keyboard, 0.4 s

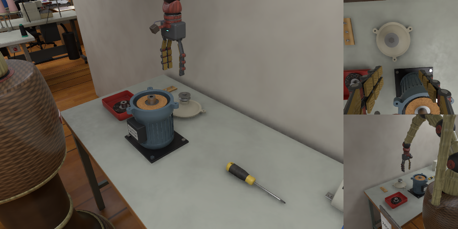R -8 377 905, -1 100 -1, 61 0 -79, 80. Base. Camera 623, -3 55 83, 100 5 0

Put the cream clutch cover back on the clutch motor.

> d30 f74 w52
